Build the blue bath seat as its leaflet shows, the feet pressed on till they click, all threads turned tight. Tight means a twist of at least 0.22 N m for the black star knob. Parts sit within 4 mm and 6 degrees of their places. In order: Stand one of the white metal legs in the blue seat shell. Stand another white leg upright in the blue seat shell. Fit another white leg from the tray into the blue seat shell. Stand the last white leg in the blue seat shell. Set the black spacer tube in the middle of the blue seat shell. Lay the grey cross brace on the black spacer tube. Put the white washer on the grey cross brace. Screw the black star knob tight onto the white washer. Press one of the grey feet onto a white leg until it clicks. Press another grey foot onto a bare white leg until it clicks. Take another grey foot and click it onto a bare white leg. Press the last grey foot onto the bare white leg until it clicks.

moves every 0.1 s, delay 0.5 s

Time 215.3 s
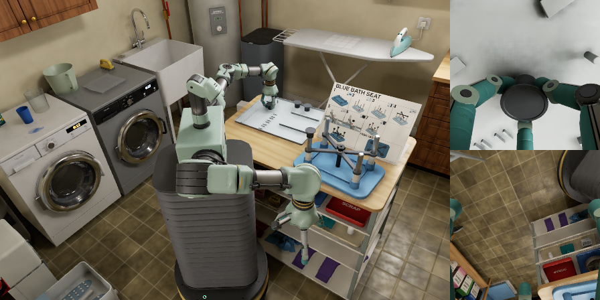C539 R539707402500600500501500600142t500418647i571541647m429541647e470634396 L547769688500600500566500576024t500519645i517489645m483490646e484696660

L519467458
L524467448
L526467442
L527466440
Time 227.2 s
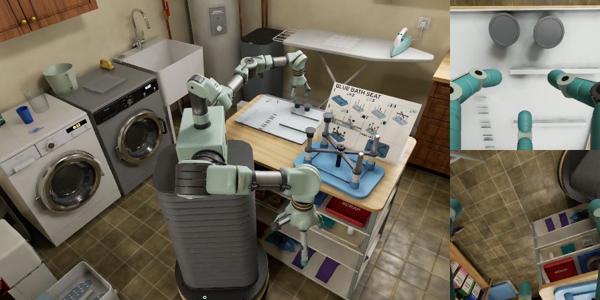C539 R538707400500600500502500600142t500418647i571541647m429541647e469634394 L585745670505600505599496486059t500537646i533481646m467481646e515684647

L456499532500495500500 B513491481
L456499534500495501500 B513491481
L455498533500495501500 B513491481
L456498532500495500500 B513491482
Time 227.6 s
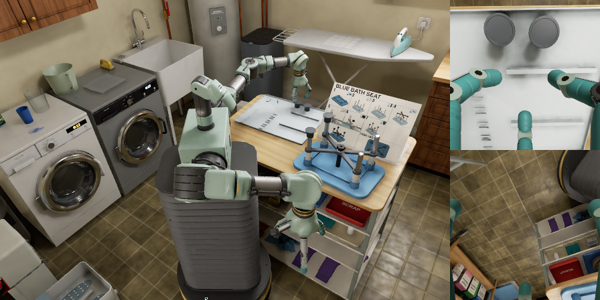C539 R538707394500600500506500600142t500418647i571541647m429541647e468634391 L586745669505600505599496485059t500537646i533481646m467481646e515685647

L459499530500496500500 B512491483
L462499528501496500500 B511493485
L466498525501496500500 B510494486
L470499522 B508495488
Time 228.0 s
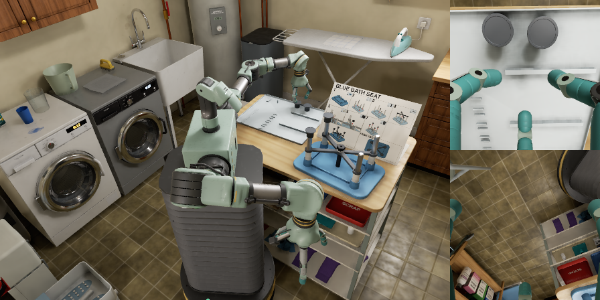C539 R536707387500600500511500599142t500418647i571541647m429541647e467634387 L587745669505600505599496485059t500537646i533481646m467481646e516688646

L475499518500497500500 B506495491
L481498513 B504497494
L487498509 B503498496
hold
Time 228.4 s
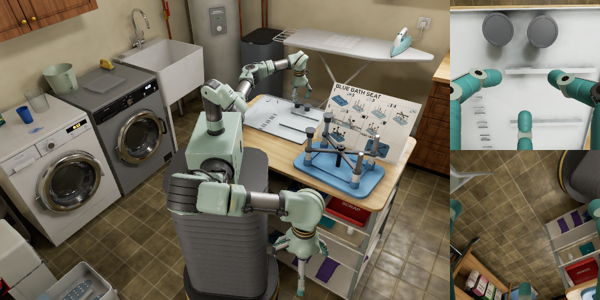C539 R535707379500600500516500599142t500418647i571541647m429541647e465634383 L587745668505600505599496485059t500537646i533481646m467481646e517692644

hold
hold
hold
hold
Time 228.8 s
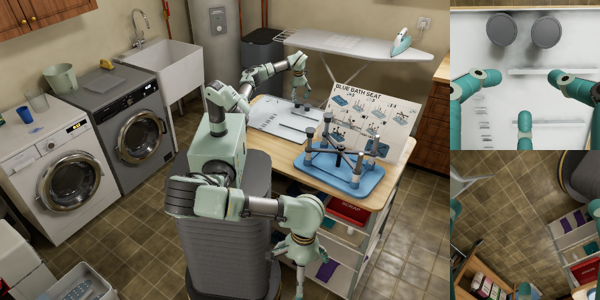C539 R533707374500600500519500598142t500418647i571541647m429541647e464634381 L585745669505600506599496486059t500537646i533481646m467481646e517697642

L501498507
L503499516500499500500
L505506528500498500500
L507514534
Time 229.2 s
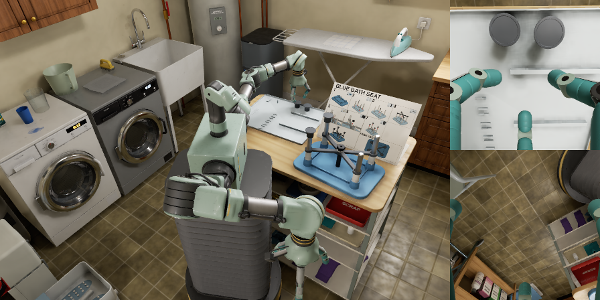C539 R533707374500600500519500598142t500418647i571541647m429541647e464634381 L585745670505600506599496486059t500537646i533481646m467481646e517697642

L507521536500497500500
L507523532
L505520525
L503515517
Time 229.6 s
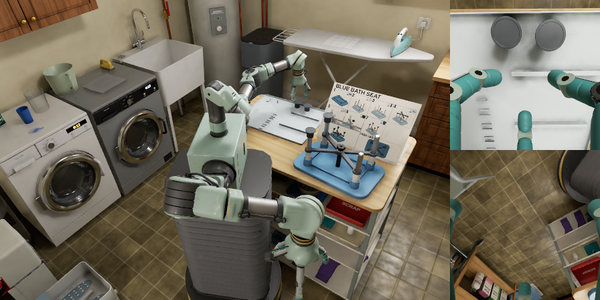C539 R533707374500600500519500598142t500418647i571541647m429541647e465634381 L585746673505600506599496486059t500537646i533481646m467481646e520695641

L501508509501499499500
L500503504
hold
hold
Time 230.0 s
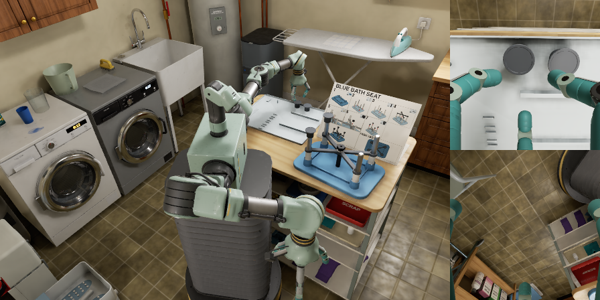C539 R533707374500600500519500598142t500418647i571541647m429541647e465634381 L588753684504600505599497489059t500537646i533481646m467481646e532692636

hold
hold
L499507498
L499516497
